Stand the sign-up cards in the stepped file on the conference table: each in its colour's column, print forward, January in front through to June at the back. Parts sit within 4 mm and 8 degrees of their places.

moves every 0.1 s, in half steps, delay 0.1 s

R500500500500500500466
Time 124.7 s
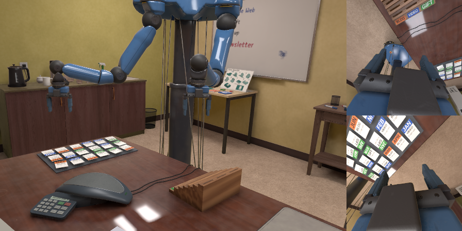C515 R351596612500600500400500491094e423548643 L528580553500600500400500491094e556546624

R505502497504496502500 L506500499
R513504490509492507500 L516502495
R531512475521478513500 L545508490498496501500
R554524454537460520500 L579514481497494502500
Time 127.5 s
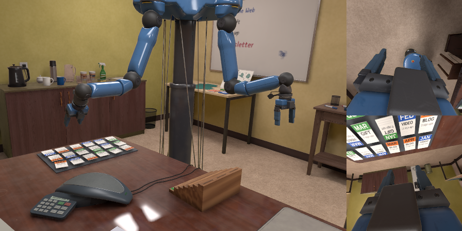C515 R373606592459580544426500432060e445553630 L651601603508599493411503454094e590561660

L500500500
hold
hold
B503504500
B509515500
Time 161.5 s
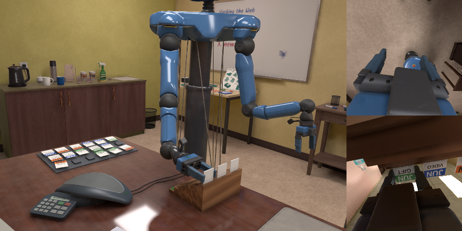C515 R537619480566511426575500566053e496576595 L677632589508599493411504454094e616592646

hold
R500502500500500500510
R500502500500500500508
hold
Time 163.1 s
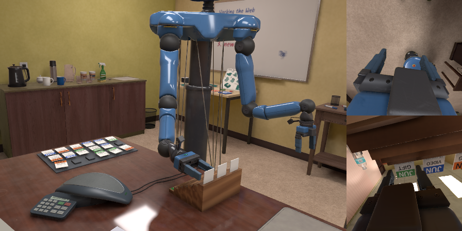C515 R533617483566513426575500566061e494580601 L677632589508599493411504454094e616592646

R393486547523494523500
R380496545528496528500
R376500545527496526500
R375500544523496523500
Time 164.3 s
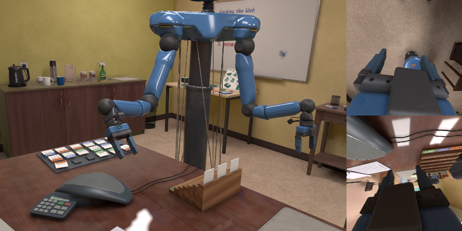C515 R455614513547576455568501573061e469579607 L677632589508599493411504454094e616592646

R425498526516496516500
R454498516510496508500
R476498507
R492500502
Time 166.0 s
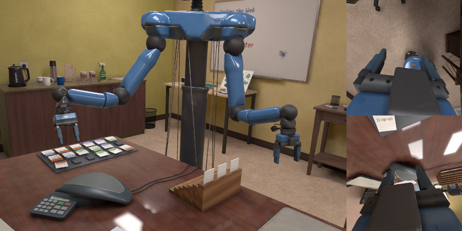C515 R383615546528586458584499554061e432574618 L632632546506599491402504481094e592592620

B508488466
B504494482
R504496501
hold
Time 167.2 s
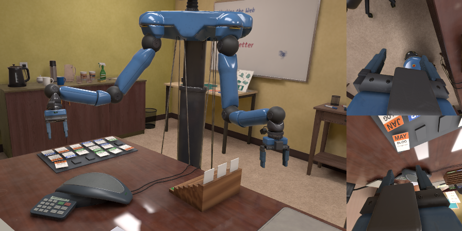C515 R369614557524586456588500547061e421574627 L617632536505599491401504489094e581592611

R500522500
R501548498
R501570498
R501582498
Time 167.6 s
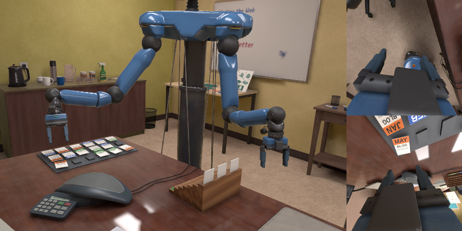C515 R369622557524586456588499547061e421574627 L617632536505599491401504489094e581592611

R501582498500500503500
R503568500
R502550501
R499528502
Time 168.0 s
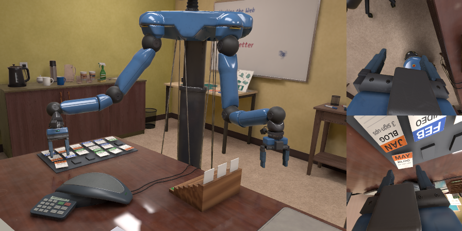C515 R369640557523587456588500547061e421573626 L617632536505599491401504489094e581592611

R499512502
R500504500
hold
hold
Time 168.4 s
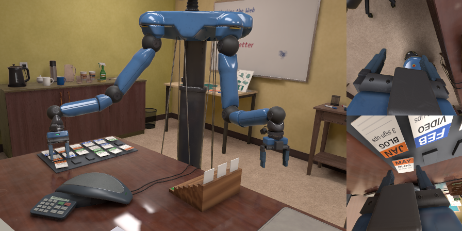C515 R369641557523587456588500547061e420573626 L617632536505599491401504489094e581592611

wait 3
R499500502
hold
R499498502
hold
hold
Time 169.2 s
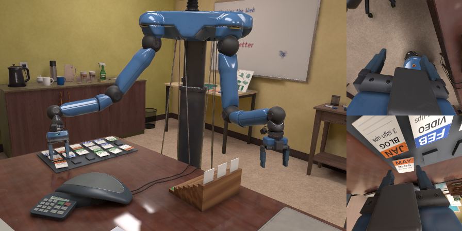C515 R369641557523587456588500547061e420573626 L617632536505599491401504489094e581592611

R502502501
R502506504
R502514504
R502520501
R500520500
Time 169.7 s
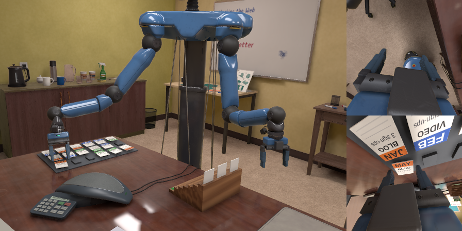C515 R369644558523587456588500547061e420573626 L617632536505599491401504489094e581592611

R500518500500500500489
R500512500
R500504500
hold
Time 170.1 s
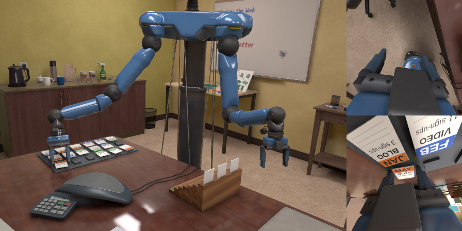C515 R369647558523587456588500547056e419572626 L617632536505599491401504489094e581592611

hold
hold
hold
R500500500498500499495
hold
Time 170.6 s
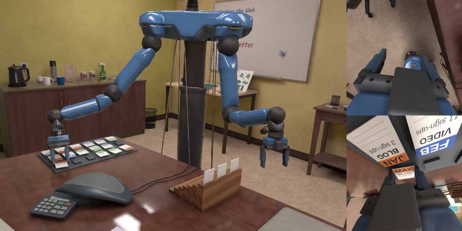C515 R369647558523587456588500547053e419572626 L617632536505599491401504489094e581592611

R499500502500500500500
hold
R500494500
R500482500
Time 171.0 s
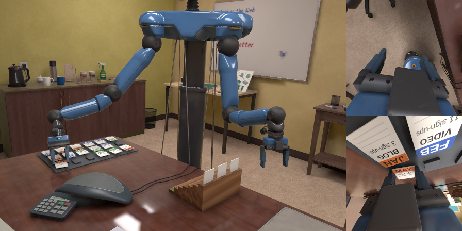C515 R369647558523586456588500547053e419572626 L617632536505599491401504489094e581592611

R517472495496494505500
R544464489490482515500
R566462484486470524500
R589464478476456537500
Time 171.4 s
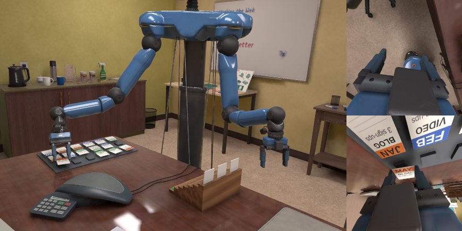C515 R375641556520586454583510554053e430580630 L617632536505599491401504489094e581592611

R605468474470442548500
R618470471469440549500
R622472469470444548500
R623474470471448543500
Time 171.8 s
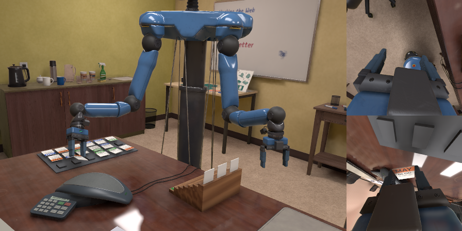C515 R398634550512581443546547576053e451591641 L617632536505599491401504489094e581592611

R623474470475452539500
R626474470476456537500
R625474471477456535500
R625476471478458534500
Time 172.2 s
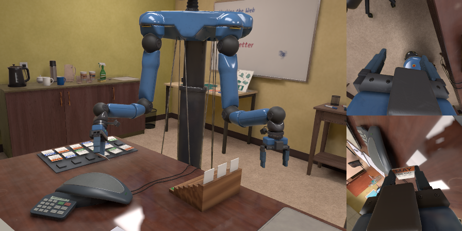C515 R422628544511574433506567574053e462593649 L617632536505599491401504489094e581592611

R625476471478460531500
R625476471478462531500
R624478473481462531500
R626478472481462531500
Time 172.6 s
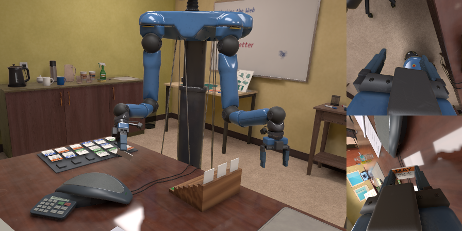C515 R453623537515564425462574556053e469594657 L617632536505599491401504489094e581592611

R626476472479462529500
R626478472481462531500
R626478472480462532500
R628480471480460532500
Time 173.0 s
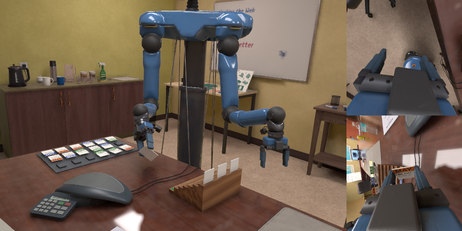C515 R478618532522558422435569533053e469594657 L617632536505599491401504489094e581592611

R628480471480460532500
R628480471478458534500
R628482471477456535500
R626482472477454538500
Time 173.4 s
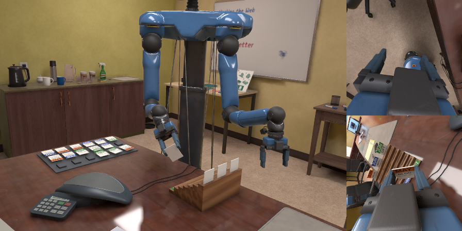C515 R506614526532552421414551500053e471594650 L617632536505599491401504489094e581592611

R628484474475452541500
R629486472472448545500
R628488471471446546500
R623494470475450541500
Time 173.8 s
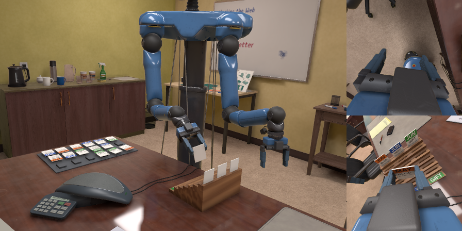C515 R534610520544549425410519460053e478591638 L617632536505599491401504489094e581592611

R612500471481460534500
R586510471489478520500
R558518475497492508500
R527518485
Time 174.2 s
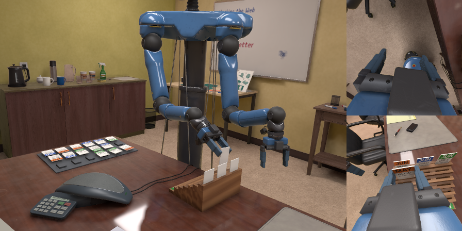C515 R560611513553550432425490434053e490584622 L617632536505599491401504489094e581592611

R507512495
R498506499
hold
hold
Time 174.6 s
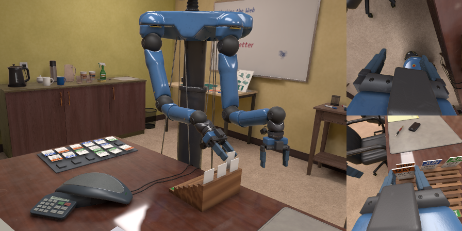C515 R562613512553550432425490434053e491583621 L617632536505599491401504489094e581592611

hold
R500510500
R498520499
R500518500
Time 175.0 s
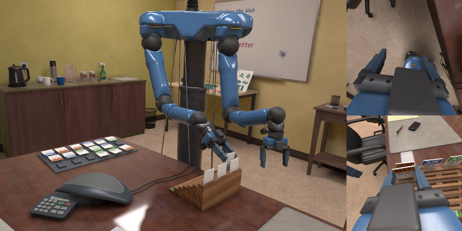C515 R562615512553551432425490434053e491583621 L617632536505599491401504489094e581592611

R502514501500500497500
R500516500505500494500
R497520498509500492500
R495518496507500491500
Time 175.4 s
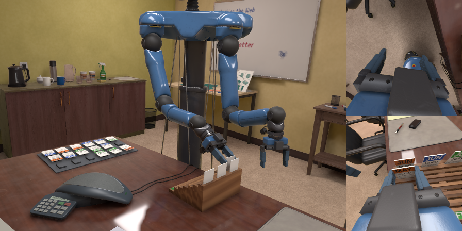C515 R562619512555550433425494434053e490583621 L617632536505599491401504490094e581592611

R494518498506500492500
R498512499504500495500
R500504500
hold
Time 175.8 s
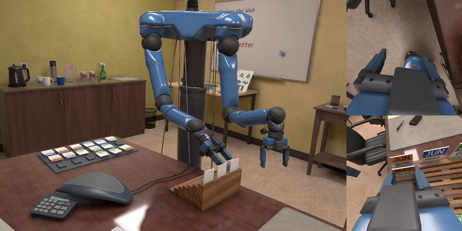C515 R561622511557550435425500434053e490582619 L617632536505599491401504489094e581592611

hold
R500500500500500500510
R500500500500500500508
hold
hold
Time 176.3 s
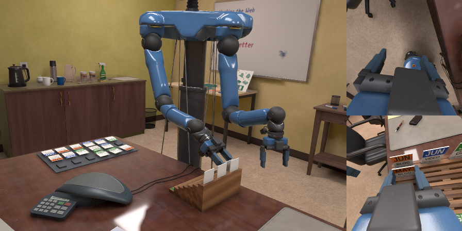C515 R561622511557550435425500434053e490582619 L617632536505599491401504489094e581592611

hold
hold
hold
hold
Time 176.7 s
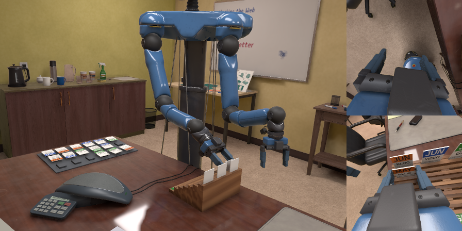C515 R561622511557550435425500434061e490582619 L617632536505599491401504489094e581592611

R494496508
R482488519
R458472533500500503500
R431462545503502505500
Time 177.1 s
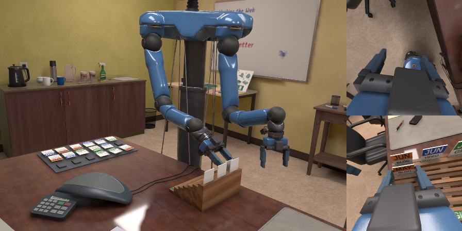C515 R560621513557550435425500434061e488584622 L617632536505599491401504489094e581592611

R406468548505502509500
R389482547509502515500
R380494545511504519500
R380502545512504520500
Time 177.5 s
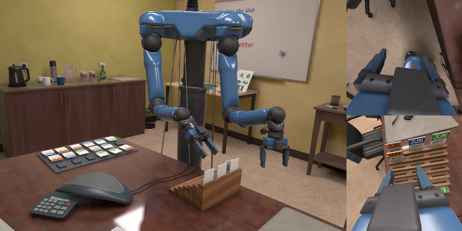C515 R537615525551559437424496435061e477591637 L617632536505599491401504489094e581592611

R382506547514504518500
R382510549512504517500
R381512554510502516500
R383514558512502514500
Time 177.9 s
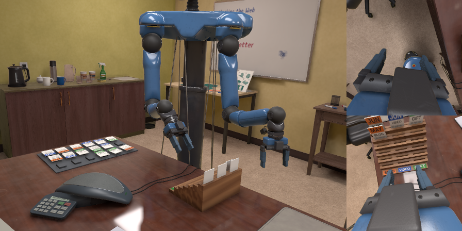C515 R511616536541570442423492437061e471593648 L617632536505599491401504489094e581592611

R386514560512504514500
R388516562512504514500
R389518566513502513500
R391518570513502513500
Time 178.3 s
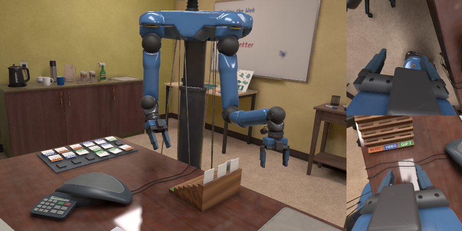C515 R489619547533578446423490437061e469594656 L617632536505599491401504489094e581592611

R395518572513502513500
R395518575513502513500
R395518578514502511500
R400518581514502511500
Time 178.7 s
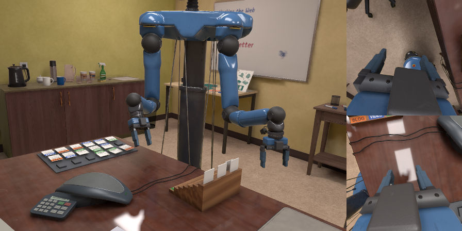C515 R465622563525585454423489437061e471594665 L617632536505599491401504489094e581592611

R403518584515500510500
R403518587515500510500
R406518589515502510500
R410518592517502508500
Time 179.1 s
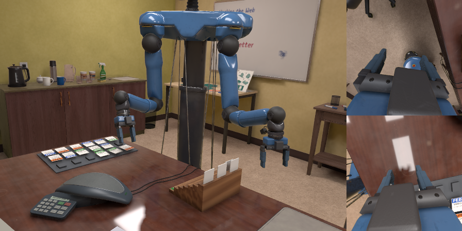C515 R441626584518591464423490437061e477593668 L617632536505599491401504489094e581592611

R410516595517500508500
R411516596517500508500
R415516598517500508500
R415516601518500509500
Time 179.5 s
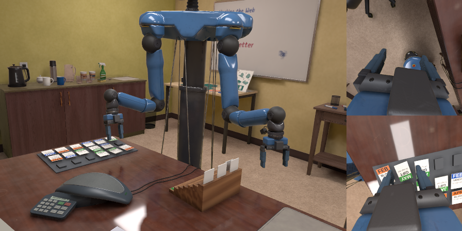C515 R424629602514595473423493436061e478593665 L617632536505599491401504489094e581592611

R417518602519500508500
R419520602519500508500
R425526598518500506500
R431530591513500506500
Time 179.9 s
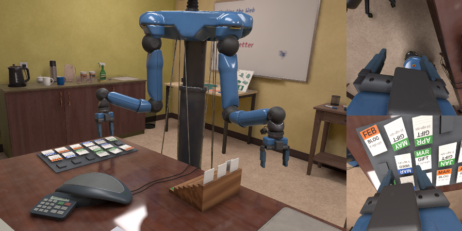C515 R407633625509599485424498436061e474594660 L617632536505599491401504489094e581592611

R446536565508500503500
R463538537
R481530518
R492516507
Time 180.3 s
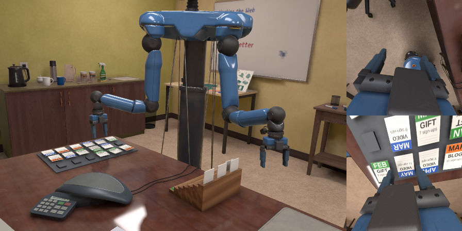C515 R395641639507599491424500436061e469594658 L617632536505599491401504489094e581592611

R499506502502500501500
hold
hold
hold
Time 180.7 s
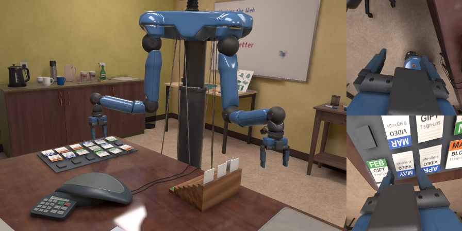C515 R394643640507599492424500435061e469594658 L617632536505599491401504489094e581592611

R498502499
R500506497
R500514497
R500520497
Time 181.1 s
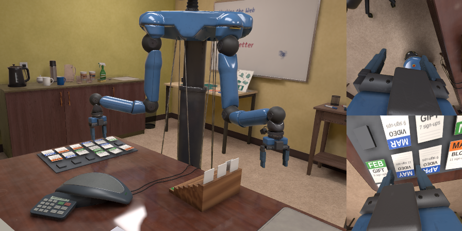C515 R394645639507599492424500436061e468594658 L617632536505599491401504489094e581592611

R500520500
R500516500500500500489
R500510500
hold
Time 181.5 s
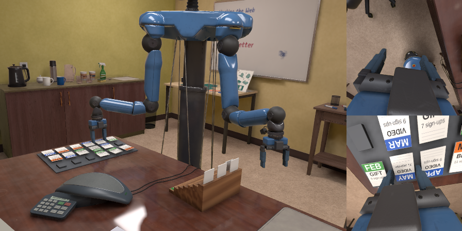C515 R394648639507599492424500435054e469594658 L617632536505599491401504489094e581592611

hold
R500502500
R500502500500500500495
hold
hold
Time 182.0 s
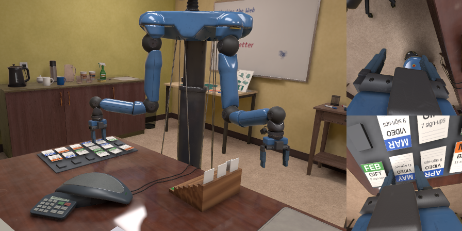C515 R394648639507599492424500435053e469594658 L617632536505599491401504489094e581592611

R500490500
R502476494500502500500
R509454469495510503500
R519440441488520506500
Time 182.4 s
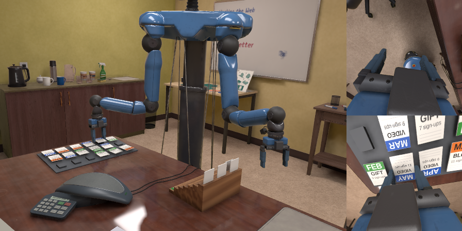C515 R395643636505599490421498438053e470594658 L617632536505599491401504489094e581592611

R528448407479536507500
R533464381470550502500
R541472371465554496500
R549474373463552486500
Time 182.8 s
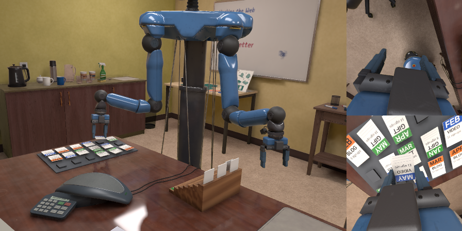C515 R402634612497596471406488469053e475594661 L617632536505599491401504489094e581592611

R558474378462550477500
R566474381463548473500
R573474385465544464500
R581472388467540458500
